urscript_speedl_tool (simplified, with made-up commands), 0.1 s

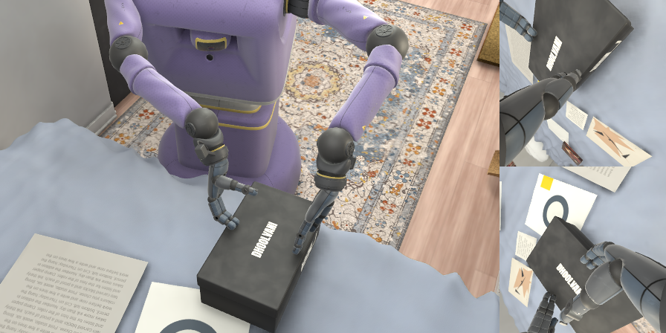R 0 917 734, 79 29 -54, -45 88 -18, 83, tips 17 -11 104, 26 89 107, 7 89 107. L 198 916 651, 49 59 -64, 80 -60 6, 26, tips 51 -88 63, 26 -129 85, 7 -129 85. Camera 1651, 1 73 68, 100 -2 0

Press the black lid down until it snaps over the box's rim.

right: speedl(in_tool([0.000, 0.000, 0.000, 0.00, 0.00, 0.00]), a=5)
right: rq_move(0)
right: set_thumb([0.000, 0.000, 0.000])
right: set_index([0.000, 0.000, 0.000])
right: set_middle([0.000, 0.000, 0.000])
left: speedl(in_tool([0.000, 0.000, 0.000, 0.00, 0.00, 0.00]), a=5)
left: rq_move(175)
left: set_thumb([0.000, 0.000, 0.000])
left: set_index([0.000, 0.000, 0.000])
left: set_middle([0.000, 0.000, 0.000])
